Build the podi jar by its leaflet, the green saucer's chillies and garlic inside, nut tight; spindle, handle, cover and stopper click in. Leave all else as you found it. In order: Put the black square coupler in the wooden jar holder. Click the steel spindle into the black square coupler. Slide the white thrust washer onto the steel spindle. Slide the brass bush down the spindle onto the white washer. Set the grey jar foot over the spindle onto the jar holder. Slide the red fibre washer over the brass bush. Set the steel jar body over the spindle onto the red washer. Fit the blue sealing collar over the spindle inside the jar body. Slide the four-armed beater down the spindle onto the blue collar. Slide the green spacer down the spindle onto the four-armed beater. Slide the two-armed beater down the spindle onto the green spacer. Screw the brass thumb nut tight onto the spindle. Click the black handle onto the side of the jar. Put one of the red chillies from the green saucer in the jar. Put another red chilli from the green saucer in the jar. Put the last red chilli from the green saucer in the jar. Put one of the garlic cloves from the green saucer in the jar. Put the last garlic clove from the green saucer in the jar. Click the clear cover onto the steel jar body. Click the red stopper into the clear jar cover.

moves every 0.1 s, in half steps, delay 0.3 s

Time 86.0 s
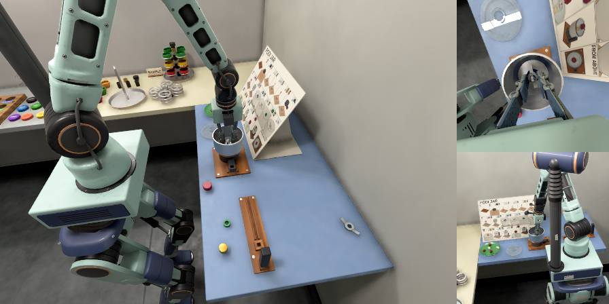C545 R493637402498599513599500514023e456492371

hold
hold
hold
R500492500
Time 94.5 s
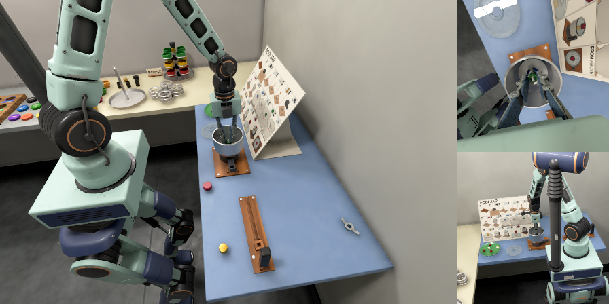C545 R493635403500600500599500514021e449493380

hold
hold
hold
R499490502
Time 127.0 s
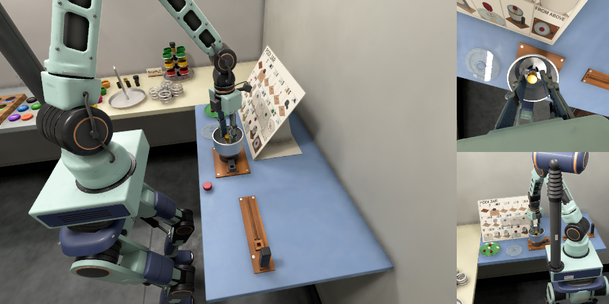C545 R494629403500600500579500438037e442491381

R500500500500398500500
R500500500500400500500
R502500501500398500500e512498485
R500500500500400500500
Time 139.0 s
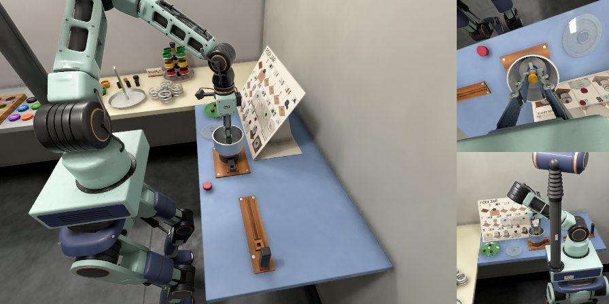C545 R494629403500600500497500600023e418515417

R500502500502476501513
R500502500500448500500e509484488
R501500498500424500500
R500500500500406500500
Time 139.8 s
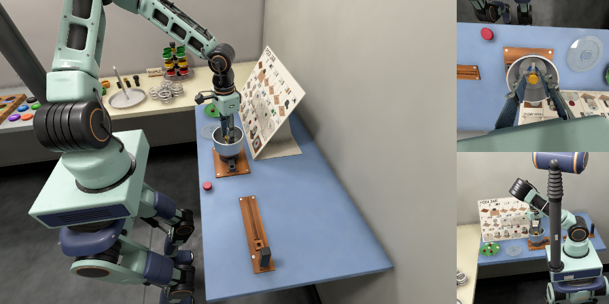C545 R494630403500600500440500580037e422509411

R502500501500398500500e521474468
R500500500500398500500
R500500500500398500500
R500498500500400500500
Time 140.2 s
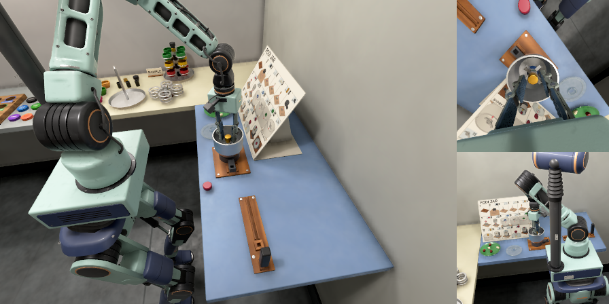C545 R494629402500600500401500515037e427502404

R500498500500398500500e520480470
R500500500500398500500
R500500500500398500500
R500500500500400500500
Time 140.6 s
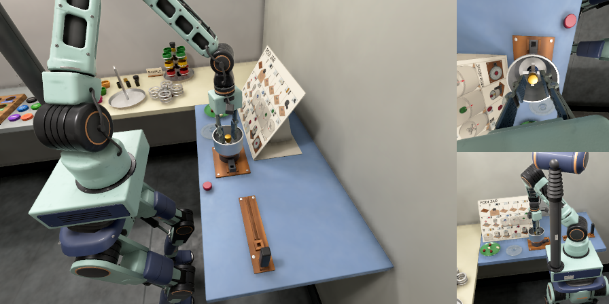C545 R494629403500600500414500449037e431498398

R500500500500398500500
R500500500500400500500e517490475
R500500500500400500500
R498500499500398500500
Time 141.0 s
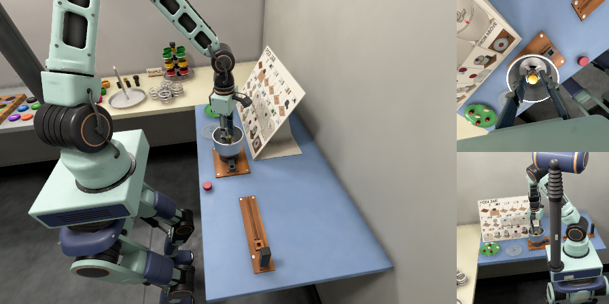C545 R494629403500600500484500401037e437493389

R501500498500398500500
R500500500500398500500
R500500500500398500500
R500500500498400499500
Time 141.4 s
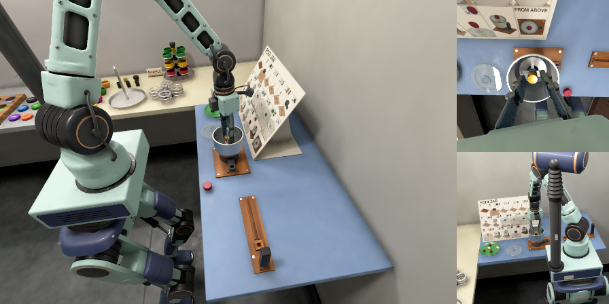C545 R494629402500600500558500418037e441491383

R500500500498400499500e513498483
R502500501500398500500
R500500500500398500500
R500500500500400500500
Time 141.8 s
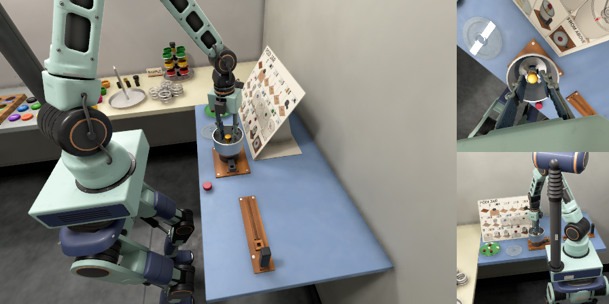C545 R493629403500600500598500482037e445490378

R500500500500398500500e513498483
R501500498500400500500
R498500499500400500500
R500500500500402500500
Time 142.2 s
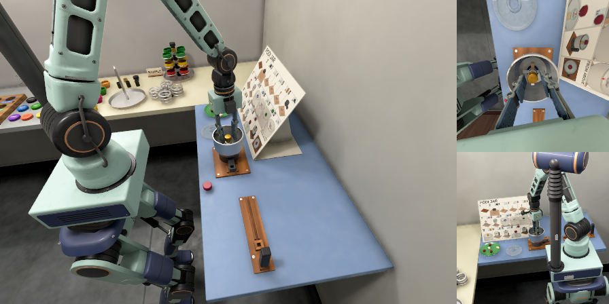C545 R494629403500600500582500557037e448490373

R500500500500416500500
R500500500500436500500
R500500500500472500500
R500500500500508500476
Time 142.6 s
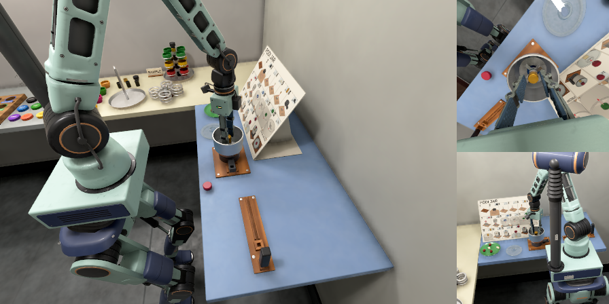C545 R494629403500600500521500598037e452490369

R500500500500540500500
R500500500500562500500
R500500500500582500500e486500523
R500500500500594500500
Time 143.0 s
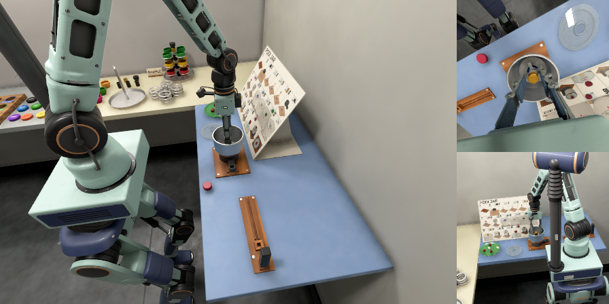C545 R494629403500600500509500600033e452490368

R499500502500598500500
R499500502502598501500
R499500502502600501500
R500500500500600500500e481504524
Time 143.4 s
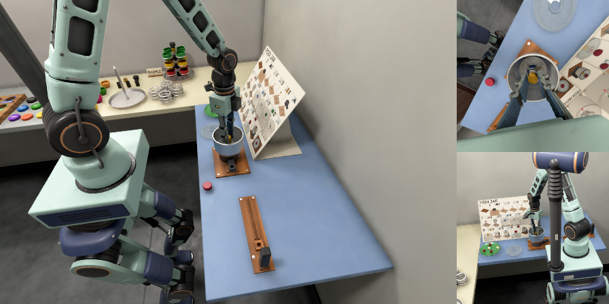C545 R494629402500600500567500574024e449490373

R500500500500600500500
R500500500500600500500
R500500500500600500500
R500500500500604500500e480506530
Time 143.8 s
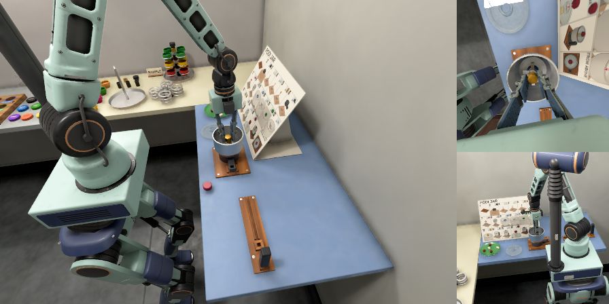C545 R494629402500600500600500508023e445490378

R499502502500604500500
R500502500500604500500
R499502498500604500500
R497502497500600500500
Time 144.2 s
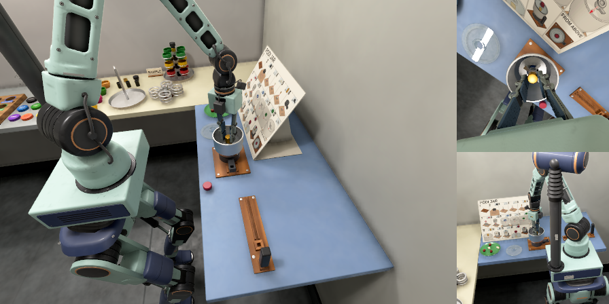C545 R494629403500600500579500439024e442491383

R495502497499584502500
R494502498499568502500
R498502499499538502500
R498502499499514502500e495506511
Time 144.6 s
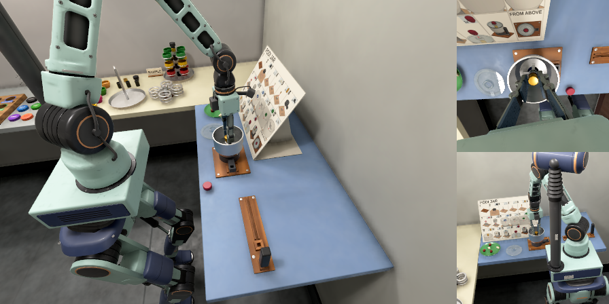C545 R494629403501600501517500402024e438493387

hold
hold
R498502501500520500500
R498502501500538500500
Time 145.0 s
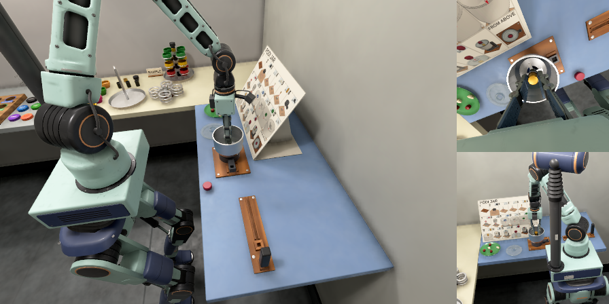C545 R494629403500600500495500400023e437494389

R498502501500546500500
R498502501500542500500
R500502500500526500500
hold
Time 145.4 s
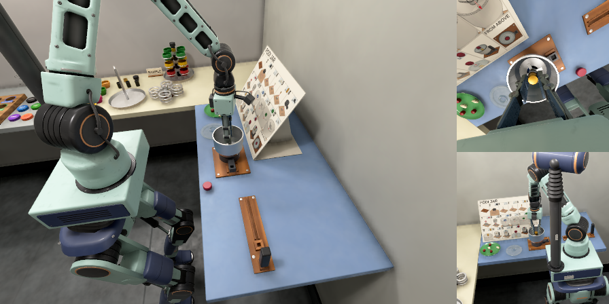C545 R494629403500600500478500402024e435494391

R500502500499506502500
hold
hold
R498502499500504500513
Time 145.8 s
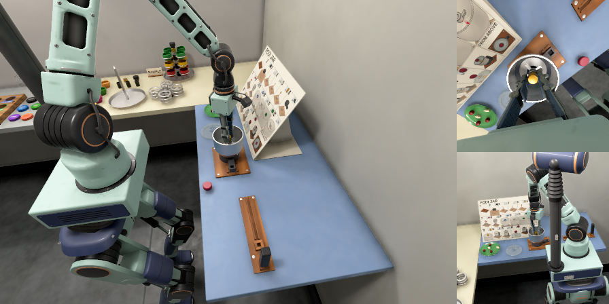C545 R494629403500600500465500406023e435495392

hold
hold
hold
hold
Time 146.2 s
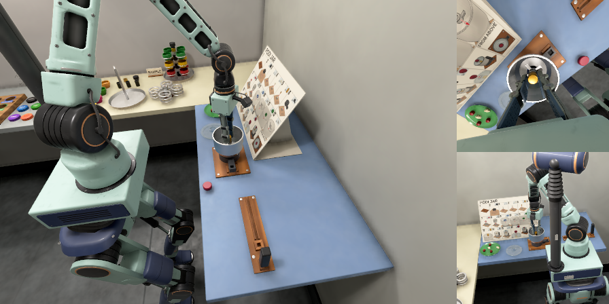C545 R494630403500600500464500407029e435495392

hold
R500488500
R500474500
R500456500
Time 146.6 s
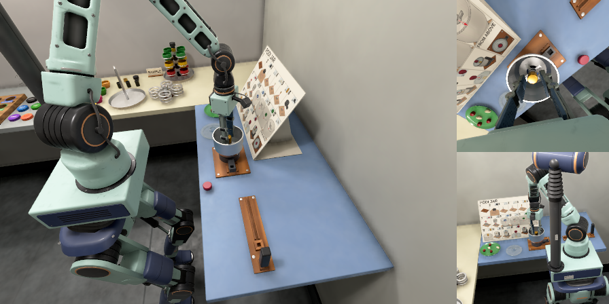C545 R494630403500600500463500407037e435495392

R501444498
R504446485500506500500
R507458467500512500505
R512476439499518502500
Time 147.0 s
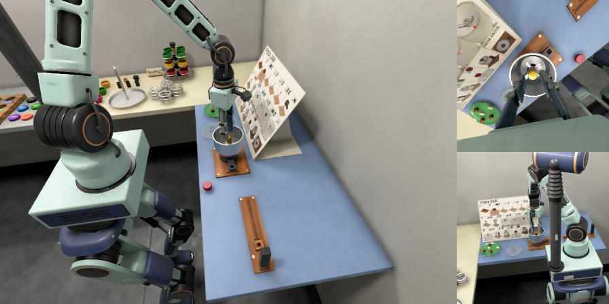C545 R494621403500600500463500407037e431491387

R518490416500524500500e508490477
R524498401500530500500
R523504398500530500500
R524506395498530499500
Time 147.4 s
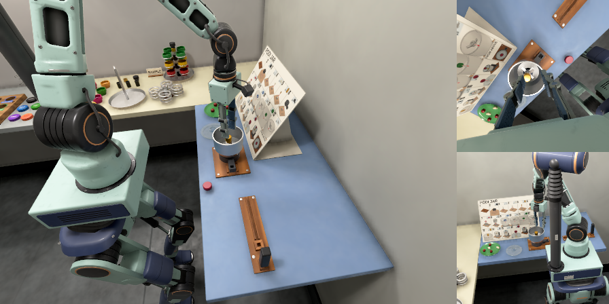C545 R496615390500600500451500413042e430487380

R521506396498530499500
R521506398498530501500
R523506398498530501500e540512496
R523506396498530499500e545514495
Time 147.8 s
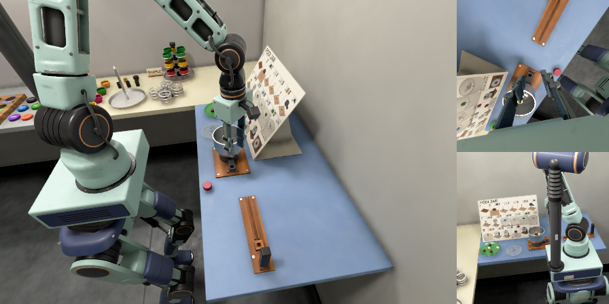C545 R501615367500600501432501427042e436486376

R522506394501532498500e549514488
R521506396500530500500
R523506396498530499500
R525506399498530499500
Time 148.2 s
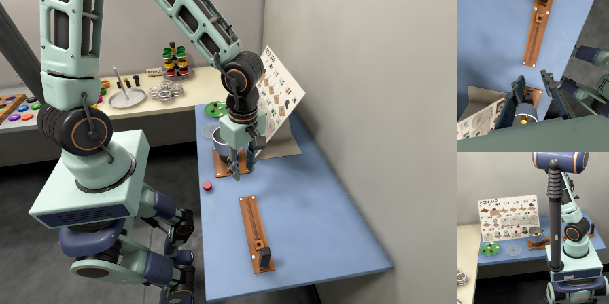C545 R506617344500600501417500445042e446489373

R523506398498530499500
R521508396498530499500
R522510402498530499500
R519516412498526499500
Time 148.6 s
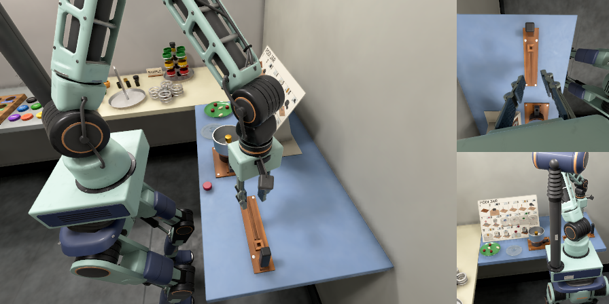C545 R510618324500600501407500463042e456492370

R516522432498520499500e548532475
R509522457498514499500e535526484
R503520482e519514492
Re507506498
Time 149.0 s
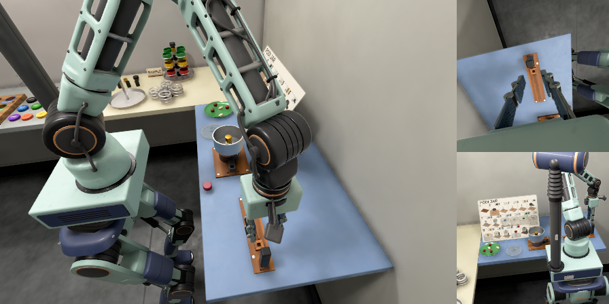C545 R515621304499600500401499483042e470499362

R500504500
hold
R500500500
hold
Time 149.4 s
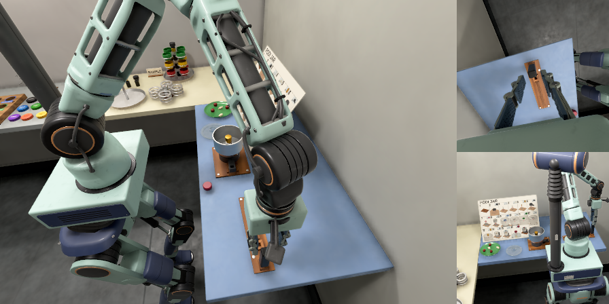C545 R515624300499600500401499487042e475503359

R501506498501498498500
R501514498501496498500
R501528498500496500500
R501538498
R500538500500498500500
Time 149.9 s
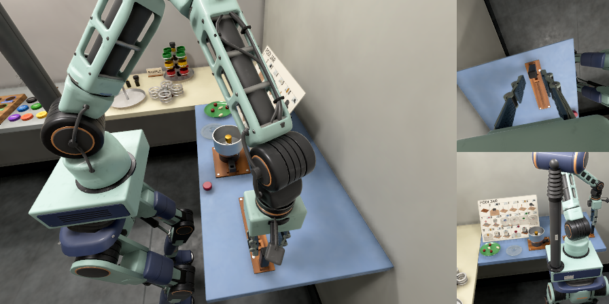C545 R515626300500600500401500486042e476503358

R500530500
R500520500
R502512501
R500506500
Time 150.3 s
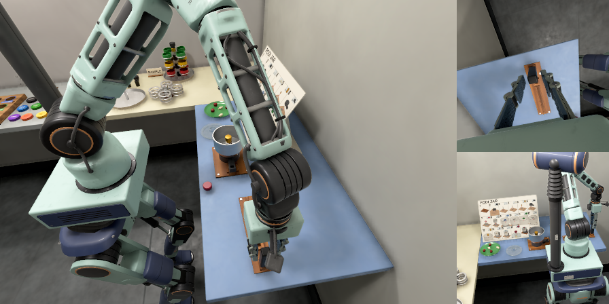C545 R515634299500600500401500484042e480507357

hold
hold
R500500500500500500468
hold
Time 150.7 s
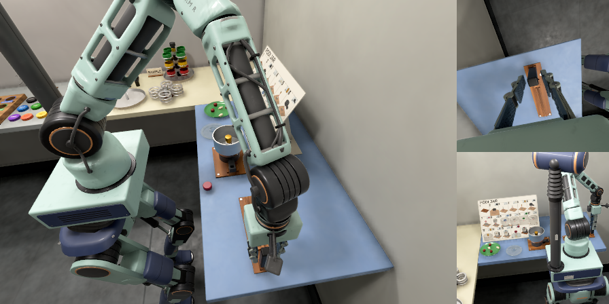C545 R515635300500600500401500484042e481508356

hold
hold
hold
hold
hold
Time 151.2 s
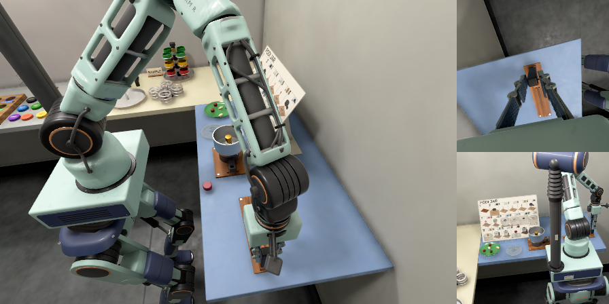C545 R515635300500600500401500484022e481508356

hold
hold
hold
R500488500
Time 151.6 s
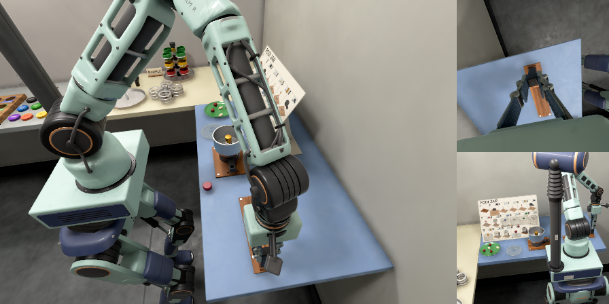C545 R515635300500600500401500484021e481508356

R500476500
R500460500
R498450506
R493456527e470476529
R488470553
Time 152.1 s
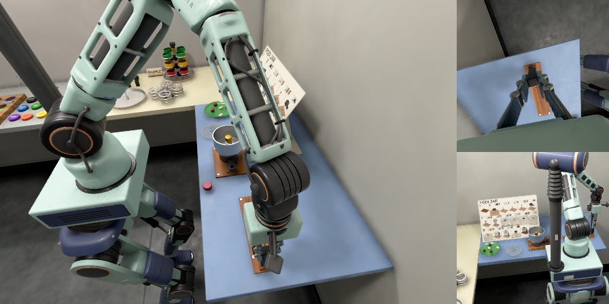C545 R515632299500600500401500485021e478505357

R484486578
R479496596
R475502601
R475506601502502501500
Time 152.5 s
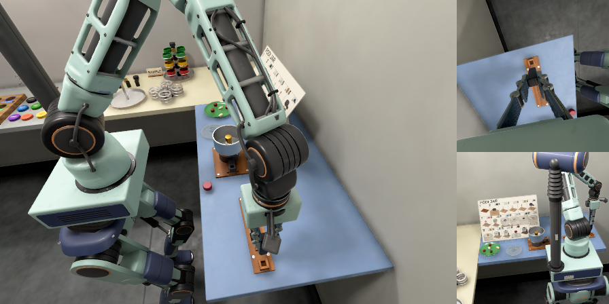C545 R514623308501600500401501485021e469499365

R477508604e452492549
R477506604
R477506604
R475506601
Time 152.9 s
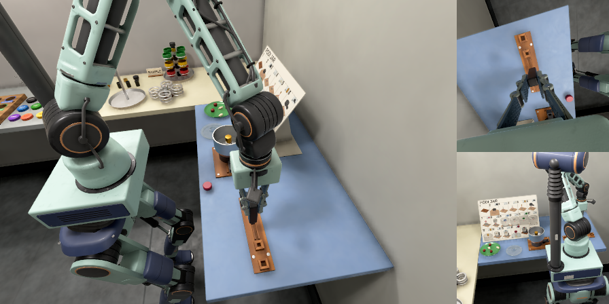C545 R509624327501600499401500485021e461496372

R476506599
R477506602502502501500
R477506604e453506544
R478506598e456510542
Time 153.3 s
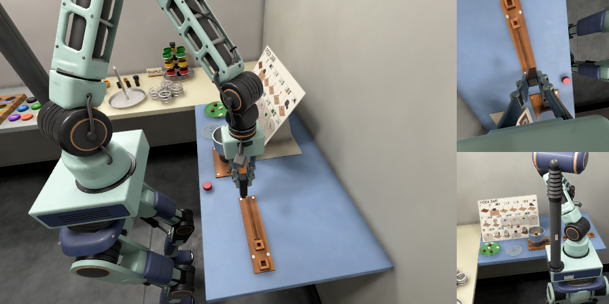C545 R504625350501600500401500485021e449494383

R479504588e461508531
R483504574e469506523
R489502551e480504513
R494502531e490504508
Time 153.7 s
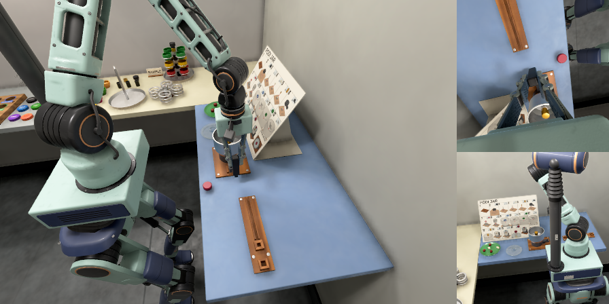C545 R498627374500600500401500486021e436496393

R496500514e498500501
hold
hold
hold
